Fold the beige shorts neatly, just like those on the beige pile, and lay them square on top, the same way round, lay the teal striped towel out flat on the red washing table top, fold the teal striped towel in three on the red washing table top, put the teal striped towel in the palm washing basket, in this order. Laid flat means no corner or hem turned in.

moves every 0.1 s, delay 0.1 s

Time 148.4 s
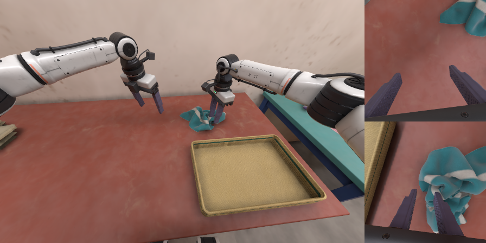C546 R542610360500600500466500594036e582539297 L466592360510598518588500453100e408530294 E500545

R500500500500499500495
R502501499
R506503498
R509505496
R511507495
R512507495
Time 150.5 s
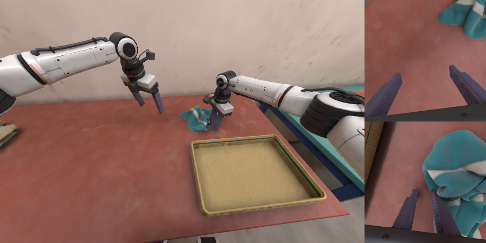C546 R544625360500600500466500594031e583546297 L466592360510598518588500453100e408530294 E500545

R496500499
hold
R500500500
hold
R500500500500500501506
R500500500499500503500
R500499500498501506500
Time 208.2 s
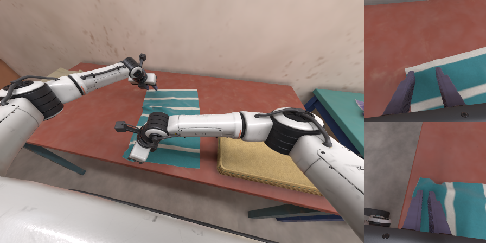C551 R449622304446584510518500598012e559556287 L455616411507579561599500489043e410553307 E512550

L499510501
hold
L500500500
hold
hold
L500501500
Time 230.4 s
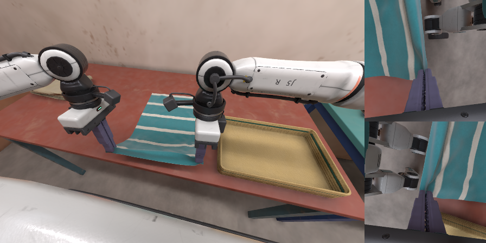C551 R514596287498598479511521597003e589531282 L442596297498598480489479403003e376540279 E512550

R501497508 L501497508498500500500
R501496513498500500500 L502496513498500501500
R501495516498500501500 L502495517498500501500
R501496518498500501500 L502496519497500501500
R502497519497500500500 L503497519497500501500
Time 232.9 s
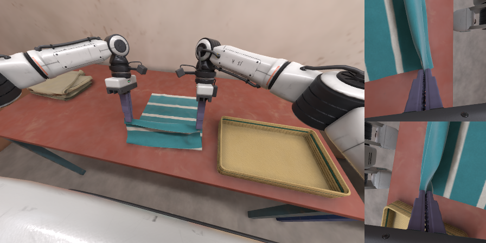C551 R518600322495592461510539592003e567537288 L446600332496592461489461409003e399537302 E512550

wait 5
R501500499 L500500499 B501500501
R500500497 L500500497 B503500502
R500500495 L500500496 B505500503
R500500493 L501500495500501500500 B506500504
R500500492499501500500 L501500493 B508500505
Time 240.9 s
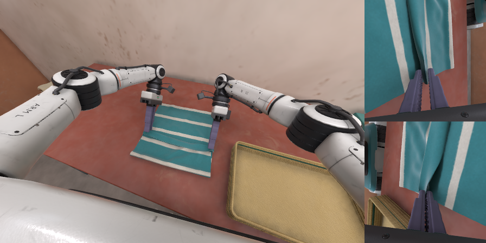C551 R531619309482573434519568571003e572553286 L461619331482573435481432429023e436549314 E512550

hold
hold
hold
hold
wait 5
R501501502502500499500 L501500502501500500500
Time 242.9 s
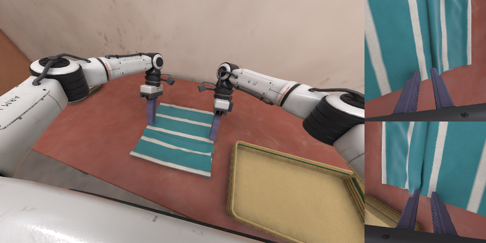C551 R534616320488588454524547585024e578546286 L464616343487588454477452415024e430541314 E512550

R503491510508500498500 L502491510508500497500
R502489510508500498500 L502489509508500497500
R502488510507500498500 L503488509508500498500
R502488509507500498500 L503488509507500498500
R502488508507500498500 L502488509506500498500
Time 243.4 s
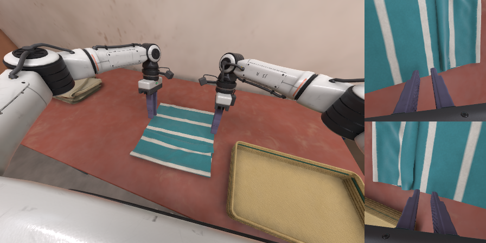C551 R536611326491594468525533591024e583540285 L466611348491595469475467409024e424536313 E512550

R502490506505500499500 L502490506505500499500
R501493504503500499500 L501493504503500499500
R501497502
L500499501
R500500500
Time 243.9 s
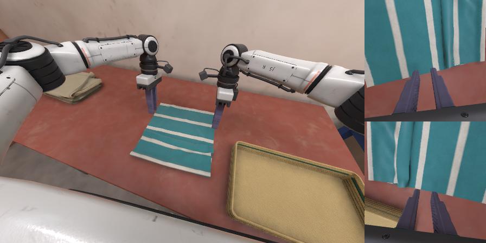C551 R537606329494597477526524593024e585536284 L467606352493597476474475407024e421533312 E512550

hold
R499500500500500500540 L500501499501500500540
R497501498501500500540 L500501497502499500540
R495502496502500500540 L501501494502499499540
R492502494504500499540 L502502491503500499540
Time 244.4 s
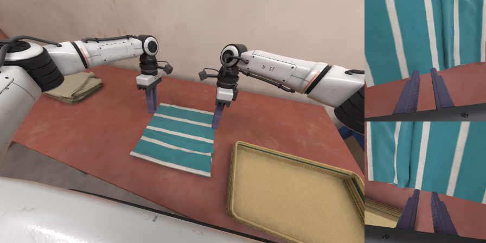C551 R536606329494597477526524593034e585536284 L467606351493597477474476406024e420533312 E512550

R489503493505500499540 L503504489504500499540e486496495
R488504492505500499536 L503504488505500499540
R488504491505500499500 L502504487505500498500
R488504492505500499500 L502504488505500498500
R488504492505499499500 L503504488505500498500
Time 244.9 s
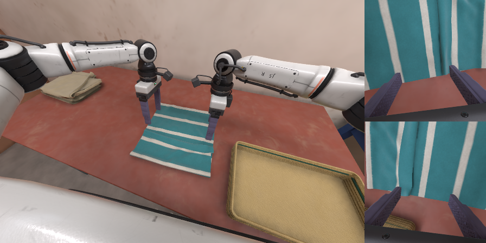C551 R530608325496599486527515595100e588536283 L468608345496599486474485405100e412532309 E512550

R488504492505499499500 L503504488505500499500
R489505492506500499500 L503505488506499499500
R489506492507500498500 L503506489507499498500
R489506493507500498500 L503507490507500497500
R490508493506500499500 L503509491505500498500
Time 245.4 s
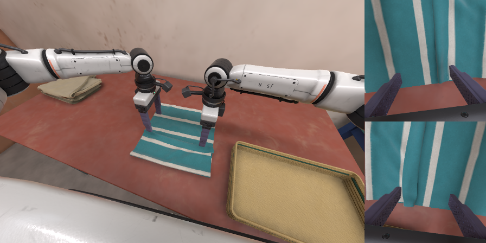C551 R524611320499600497526503597100e588535283 L470611339499600498475498403100e405532306 E512550

R491510494504500499500 L502510491503500499500
R493512494 L502511492
R493513494 L501513493
R495514495e496504502 L501515495500500500500
R497514497 L501515497
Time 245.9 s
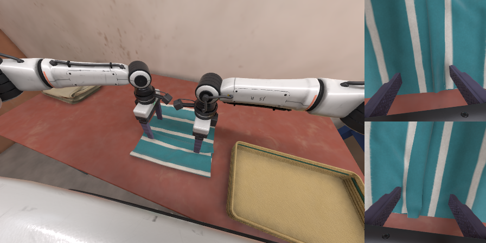C551 R519617317501600504526496596100e586537284 L471617334501600503475504403100e402535304 E512550

R499512499 L501512498e502501501
R500510500 L500508499
L500504501
hold
L500500500
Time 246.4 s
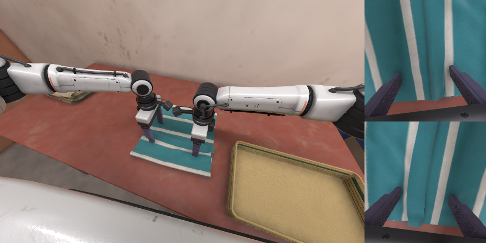C551 R518622316501600504526496596100e585539284 L471622333501600504475504403100e402536304 E512550

R500500500
hold
R501500502 L501500502
R501500505 L501500505
R502500508 L502500507
R502500509 L502500508
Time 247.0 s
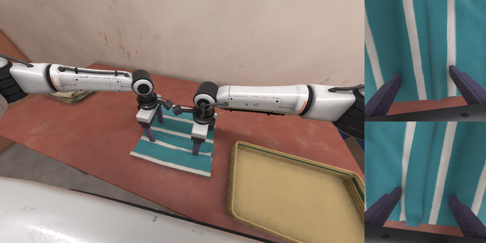C551 R519622318501600504526496596100e585539284 L471622335501600504475504403100e403536305 E512550

R502500510 L502500508
R503500510 L502500509
R503500510 L502500509
R503500510 L503500508
R502500509 L502500508
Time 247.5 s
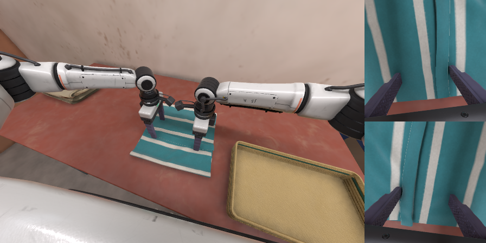C551 R520622323501600503526496596100e584539285 L473622339501600503475504403100e406537306 E512550

R502500508 L502500508
hold
hold
R500500500
hold
R500500501 L500499501
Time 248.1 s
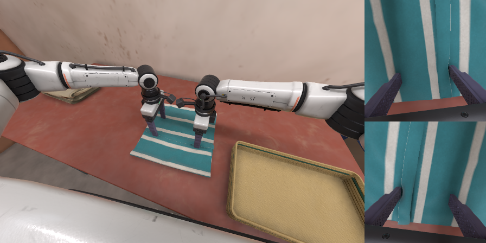C551 R521622326501600504526496596100e583540285 L474622342501600504475504403100e407537307 E512550

R501499503 L500498503
R501498505 L501498505
R502496507 L502497506
R502496508 L502496507
R502497510 L502496508
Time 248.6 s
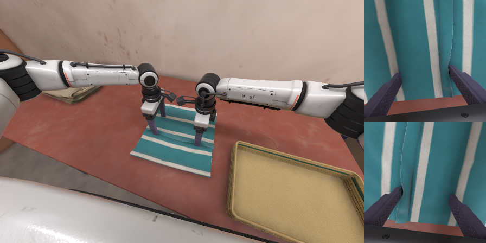C551 R522621328501600504526496596100e583539285 L474621344501600504475504403100e408537307 E512550

R502497510 L503497509
R503498511 L503499510
R504499512 L503500510
R504500512 L502500511
R503500512 L502499511
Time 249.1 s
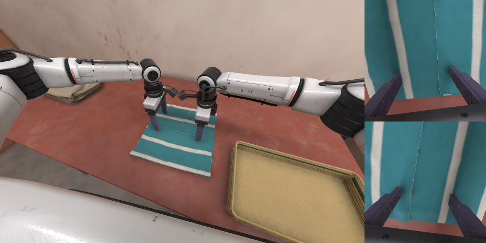C551 R523620334501600503526496596100e580539286 L475620349501600503475504403100e411537309 E512550

R502499511 L503499509
R502499510 L502499508
R502500506 L501500505
hold
R500500500
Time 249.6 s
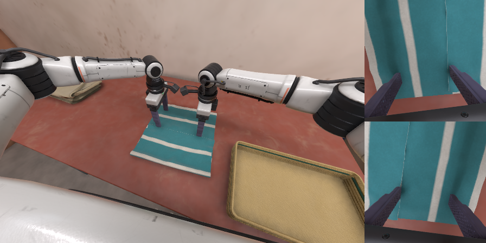C551 R525620339501600503526497596100e578540286 L476620353501600503475504403100e415537310 E512550

hold
R500500501500500500460 L500500501500500500460
R503498503500500500460 L499498504500500500460
R506497506499500501460 L499496508499500500460
R510495511498500501500 L498495513498501500500e508497503
R513494514498501500460 L497494517498501501460e512495503
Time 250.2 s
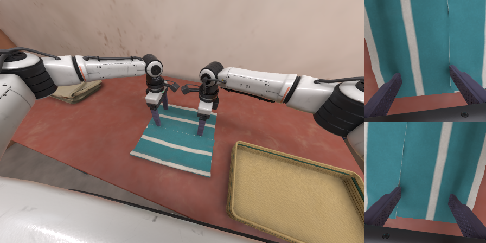C551 R526619341500600503526497597089e578540286 L476619355501600503475503403094e416537310 E512550

R513494514498501500468 L497494519498501501464
R514495514497500501500 L497495519498501501500
R514496516497500501500 L498496520498501501500
R514498516498501500500 L498497520498501501500
R515499515499501500500 L498499521
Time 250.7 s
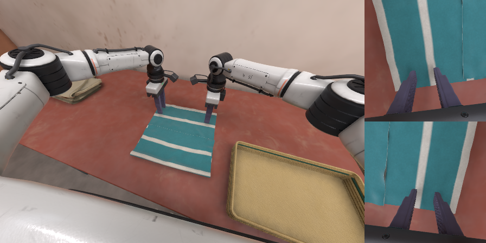C551 R533616349499600497527503596036e574540287 L475616365499600498472498404036e424537313 E512550

R515500515 L499501521500500500500
R514502517 L500502522
R513503517 L499503521
R510505513 L499505517
R507508510 L499507513
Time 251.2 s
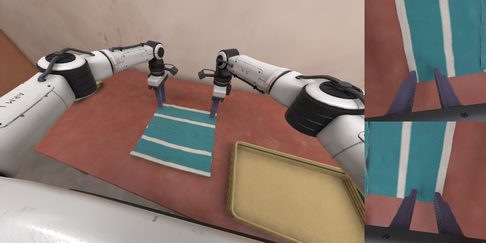C551 R542617357498600496528504596036e564542288 L474617377499600496472496404036e438540315 E512550

R506509508e461508498 L500508510
R504509503e468508497 L500510506
R502509500e482506496 L500510502
R501506500e492502498 L500506501
Re498501498
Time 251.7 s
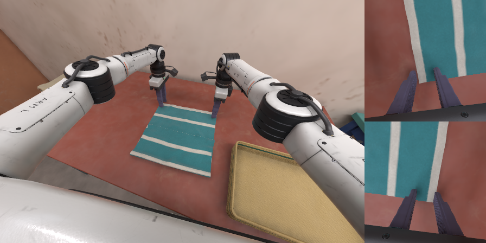C551 R544621360498600496527504596036e549546288 L474621381499600497472497404036e447544314 E512550

hold
hold
hold
hold
hold
R499501503501500502500e513499502
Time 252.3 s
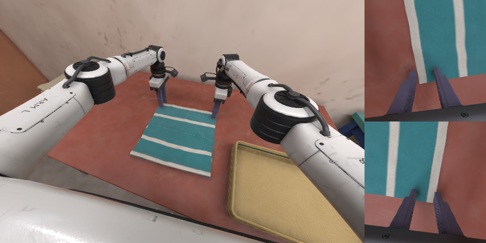C551 R544622360499600497528503596036e548546288 L474622381499600497472497404036e447544314 E512550

R499502505502500504500e527499503 L499501500
R501502504502500504500e531500502 L499502500
R500501503502500504500 L499502500
R499500502501501503500
hold
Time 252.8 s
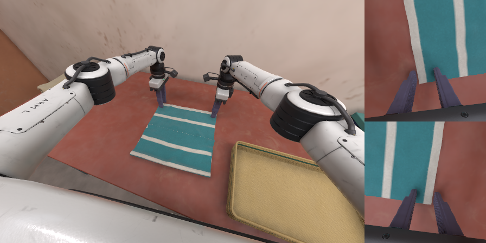C551 R544622362493600500528502596036e560546288 L474622381499600497472497404036e447544314 E512550

hold
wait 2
R500501500 L500501500
R500502500 L500503500
R500503500 L500503500
R500504500 L500502500
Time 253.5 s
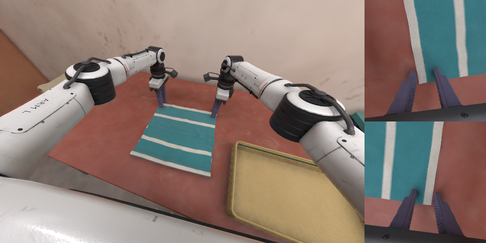C551 R544623362492600500528502596036e560546288 L474623381499600497472497404036e447545314 E512550

R500504500
L501501500
R500504500 L501502500
L500503500
hold
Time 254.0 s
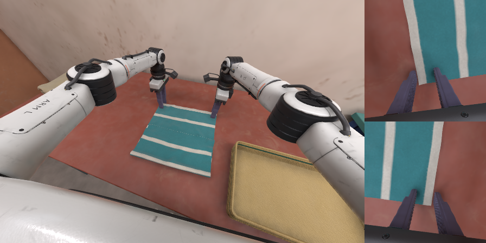C551 R544623362492600500528502596036e558547288 L474624381499600497472497404036e447545314 E512550

hold
R500503500
L500503500
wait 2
R500504498500500500483 L500503498500500500490
R499503495 L498503495500500500490
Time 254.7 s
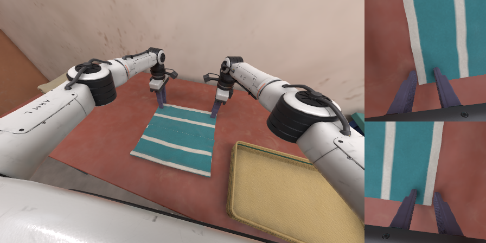C551 R544623362492600500528502596036e559547288 L474624381499600497472497404036e447545314 E512550

R499503494 L498503494500500500490
R499503496
L499503499500500500490
L499503500499500500490
hold
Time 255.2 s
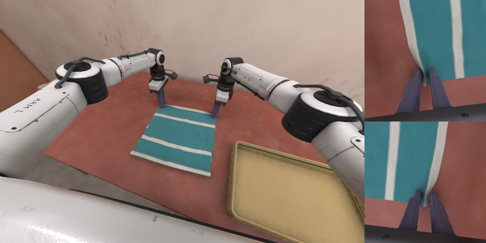C551 R543623360492600500528502596019e567546288 L473624379499600497472497404016e442544315 E512550

L500503500500500500503
hold
hold
hold
hold
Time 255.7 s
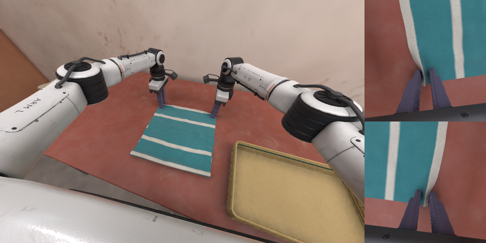C551 R543623360492600500528502596019e567546288 L473624380499600497472497404019e442544315 E512550

hold
R500504499500500500491 L499504498500500500490
R499504495500500500491 L498504495500500500490
R498504494500500500491 L497504493499500500490
R499503496
R500504499500500500495 L499503499500500500494
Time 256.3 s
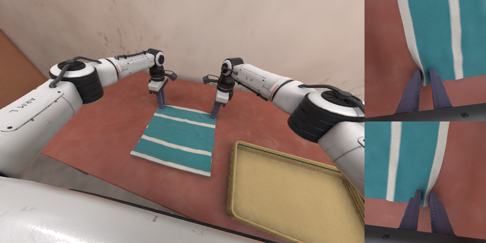C551 R543623359492600500528502596011e570546288 L473624378499600497472497404011e438544315 E512550

hold
L499504500
L499504500499500500500
hold
hold
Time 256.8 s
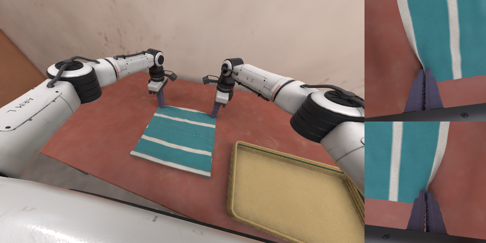C551 R543623358492600500528502596004e571546288 L473624378499600497472497404003e438544315 E512550

hold
hold
R500500499 L499500499500500500500
R500496497501500500500 L499496498501500500500
R499490495 L498489495502500499500
R498484493501499500500 L497484493502500499500
